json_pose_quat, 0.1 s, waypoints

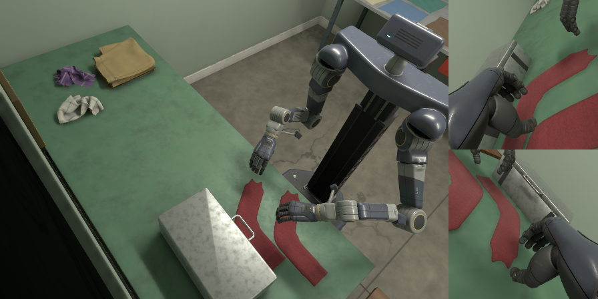R 444 -133 888, 24 11 -96, 87 42 27, 45, tips 14 17 124, 21 77 125, 4 76 126, -13 77 122, -28 79 109. L 533 97 918, 17 -20 -97, -57 78 -26, 45, tips 15 -17 124, 21 -77 125, 4 -77 126, -13 -77 121, -28 -79 109. Base. Camera 1137 279 2041, -43 -41 -80, -77 63 10
{"right": {"position": [0.444, -0.133, 0.888], "rotation": [0.074, 0.524, 0.841, 0.113], "gripper": 0.045, "thumb": [0.014, 0.017, 0.124], "index": [0.021, 0.077, 0.125], "middle": [0.004, 0.076, 0.126], "ring": [-0.013, 0.077, 0.122], "little": [-0.028, 0.079, 0.109]}, "left": {"position": [0.533, 0.097, 0.918], "rotation": [0.049, -0.307, 0.943, -0.122], "gripper": 0.045, "thumb": [0.015, -0.017, 0.124], "index": [0.021, -0.077, 0.125], "middle": [0.004, -0.077, 0.126], "ring": [-0.013, -0.077, 0.121], "little": [-0.028, -0.079, 0.109]}, "base": [0.000, 0.000, 0.000]}

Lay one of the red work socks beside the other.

{"right": {"position": [0.463, -0.121, 0.881], "rotation": [0.057, 0.514, 0.851, 0.088], "gripper": 0.044, "thumb": [0.015, 0.017, 0.124], "index": [0.021, 0.076, 0.125], "middle": [0.004, 0.075, 0.125], "little": [-0.028, 0.078, 0.109]}, "left": {"position": [0.566, 0.115, 0.912], "rotation": [0.037, -0.251, 0.962, -0.096], "little": [-0.028, -0.078, 0.109]}, "base": [0.000, -0.001, 0.000]}
